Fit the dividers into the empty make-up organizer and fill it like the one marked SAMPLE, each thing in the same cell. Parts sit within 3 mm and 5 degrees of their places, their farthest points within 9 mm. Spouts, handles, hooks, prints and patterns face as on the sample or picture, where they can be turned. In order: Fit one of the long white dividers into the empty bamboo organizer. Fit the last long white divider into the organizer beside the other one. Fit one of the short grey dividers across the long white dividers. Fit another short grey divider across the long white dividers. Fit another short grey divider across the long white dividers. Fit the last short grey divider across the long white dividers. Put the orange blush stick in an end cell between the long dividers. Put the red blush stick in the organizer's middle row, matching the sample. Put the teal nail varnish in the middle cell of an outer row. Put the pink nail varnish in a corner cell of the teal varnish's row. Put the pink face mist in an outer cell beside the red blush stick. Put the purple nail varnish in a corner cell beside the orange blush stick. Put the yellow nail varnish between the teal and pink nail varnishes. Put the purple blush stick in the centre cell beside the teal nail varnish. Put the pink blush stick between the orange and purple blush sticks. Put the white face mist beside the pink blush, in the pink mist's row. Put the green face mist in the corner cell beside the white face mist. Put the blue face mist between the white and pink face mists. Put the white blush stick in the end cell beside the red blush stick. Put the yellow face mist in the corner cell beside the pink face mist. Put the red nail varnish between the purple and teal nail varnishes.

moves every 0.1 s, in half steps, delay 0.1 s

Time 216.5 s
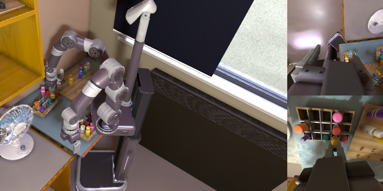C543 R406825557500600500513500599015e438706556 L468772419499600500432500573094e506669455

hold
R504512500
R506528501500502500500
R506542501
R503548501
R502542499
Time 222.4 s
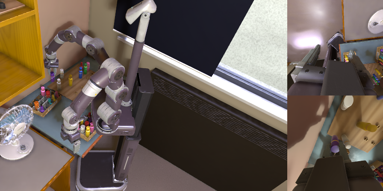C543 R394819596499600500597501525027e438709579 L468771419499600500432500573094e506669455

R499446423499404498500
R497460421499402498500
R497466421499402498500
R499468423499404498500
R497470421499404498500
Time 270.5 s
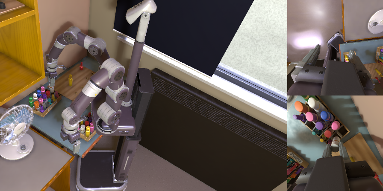C543 R400823570496599487443508582028e439707569 L468772419499600500432500573094e506669455

R502498499
hold
R502500499
R503512501
R502526503498502501500
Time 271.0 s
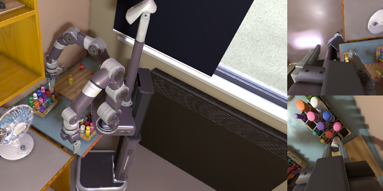C543 R400823570495599487441508581028e439707569 L468772419499600500432500573094e506669455

R502540503
R501548502
R502544499
R502532499
R502518499
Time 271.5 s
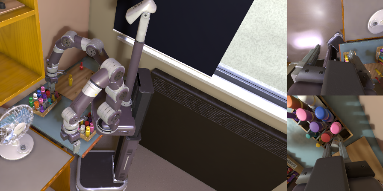C543 R400835570495599487442508581028e435715570 L468772419499600500432500573094e506669455

R502508499500500500510
R504504500500500500505
hold
hold
hold
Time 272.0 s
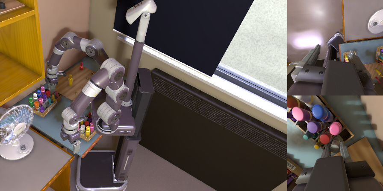C543 R400837570495599487442508581033e434718570 L468772419499600500432500573094e506669455

hold
hold
R502478499
R504454502
R510426512
R523414528502504499500
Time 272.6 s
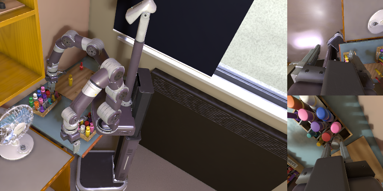C543 R400832570495599487442508581033e436714570 L468772419499600500432500573094e506669455

R545436564507508496500
R565470599514512491503
R574494617516514492500
R575502618516514492500
R574508609512514493500
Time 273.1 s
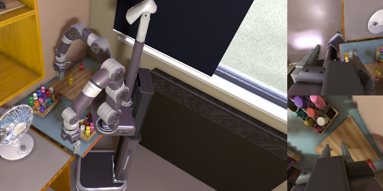C543 R412820589497600494449503586036e446702578 L468772419499600500432499573094e506669455

R566508598507512496500
R547514567503510498500
R526520538
R512516516
hold
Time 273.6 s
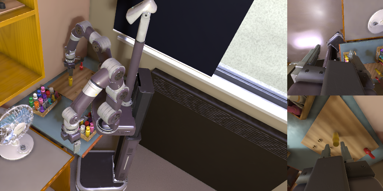C543 R425824610500600499457501590036e452704590 L468771419499600500432499573094e506669455

hold
hold
R502506499
R503516501
R501524502
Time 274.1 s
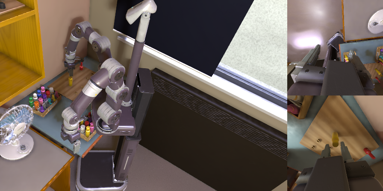C543 R425825610500600500457500590036e452705591 L468771419499600500432500573094e506669455

R501526502
R502524499
R502516499
R502508499
hold
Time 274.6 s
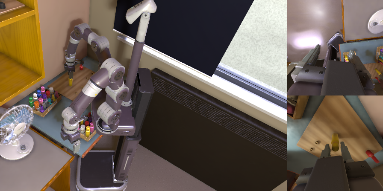C543 R426831611500600500457500590036e449710593 L468771419499600500432500573094e506669455

hold
R502498499501500502479
hold
hold
hold
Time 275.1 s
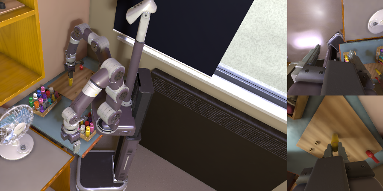C543 R426831611500600500457500590021e449710593 L468771419499600500432500573094e506669455

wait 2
R502480499
R499460498
R495434492500504500500
R485414481500508500500
R464416459500518500500
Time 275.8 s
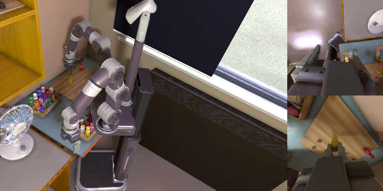C543 R424822610499600500459499591021e452705590 L468771419499600500432500573094e506669455

R442428438497528499500
R428444423497536499500
R420456418498538501500
R418462415499538503500
R419470414498538501500
